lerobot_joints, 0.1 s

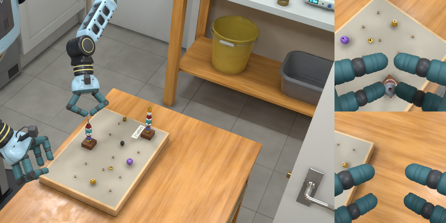R joints 79 88 -82 124 72 -45 112, 521 -303 1121, 66 24 -71, 34 -94 0, 27, tips 19 -22 109, 19 22 109, -19 22 109, -19 -22 109. L joints 91 38 -108 121 -136 41 -35, 466 -23 1046, 45 -54 -71, -77 -64 0, 5, tips 19 11 108, 19 -10 107, -19 -13 108, -19 13 108. Torso joints 805. Base. Camera 1072 -954 2086, -27 70 -67, 90 42 8
{"right_j1.pos": 79.4, "right_j2.pos": 87.9, "right_j3.pos": -82.2, "right_j4.pos": 123.5, "right_j5.pos": 72.4, "right_j6.pos": -45.1, "right_j7.pos": 112.4, "right_grip.pos": 25, "right_thumb_x.pos": 18.6, "right_thumb_y.pos": -22.0, "right_thumb_z.pos": 109.0, "right_index_x.pos": 18.6, "right_index_y.pos": 21.7, "right_index_z.pos": 109.0, "right_middle_x.pos": -18.6, "right_middle_y.pos": 22.4, "right_middle_z.pos": 108.9, "right_ring_x.pos": -18.6, "right_ring_y.pos": -22.0, "right_ring_z.pos": 108.7, "left_j1.pos": 90.8, "left_j2.pos": 38.3, "left_j3.pos": -108.2, "left_j4.pos": 120.6, "left_j5.pos": -135.7, "left_j6.pos": 40.6, "left_j7.pos": -35.3, "left_grip.pos": 4, "left_thumb_x.pos": 18.6, "left_thumb_y.pos": 10.8, "left_thumb_z.pos": 107.7, "left_index_x.pos": 18.6, "left_index_y.pos": -10.0, "left_index_z.pos": 107.3, "left_middle_x.pos": -18.6, "left_middle_y.pos": -12.8, "left_middle_z.pos": 108.3, "left_ring_x.pos": -18.6, "left_ring_y.pos": 13.1, "left_ring_z.pos": 108.1, "t1.pos": 805.5, "forward.pos": 0.0, "left.pos": 0.0, "turn_left.pos": 0.0}

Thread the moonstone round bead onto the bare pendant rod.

{"right_j1.pos": 79.4, "right_j2.pos": 87.9, "right_j3.pos": -82.2, "right_j4.pos": 123.5, "right_j5.pos": 72.4, "right_j6.pos": -45.1, "right_j7.pos": 112.3, "right_grip.pos": 25, "right_thumb_x.pos": 18.6, "right_thumb_y.pos": -21.8, "right_thumb_z.pos": 108.8, "right_index_x.pos": 18.6, "right_index_y.pos": 21.8, "right_index_z.pos": 109.0, "right_middle_x.pos": -18.6, "right_middle_y.pos": 22.1, "right_middle_z.pos": 108.8, "right_ring_x.pos": -18.6, "right_ring_y.pos": -22.0, "right_ring_z.pos": 108.6, "left_j1.pos": 90.5, "left_j2.pos": 37.3, "left_j3.pos": -108.1, "left_j4.pos": 119.6, "left_j5.pos": -135.7, "left_j6.pos": 40.5, "left_j7.pos": -35.2, "left_grip.pos": 4, "left_thumb_x.pos": 18.6, "left_thumb_y.pos": 10.4, "left_thumb_z.pos": 108.3, "left_index_x.pos": 18.6, "left_index_y.pos": -10.1, "left_index_z.pos": 107.2, "left_middle_x.pos": -18.6, "left_middle_y.pos": -9.9, "left_middle_z.pos": 107.2, "left_ring_x.pos": -18.6, "left_ring_y.pos": 11.2, "left_ring_z.pos": 107.6, "t1.pos": 805.5, "forward.pos": 0.0, "left.pos": 0.1, "turn_left.pos": 0.0}
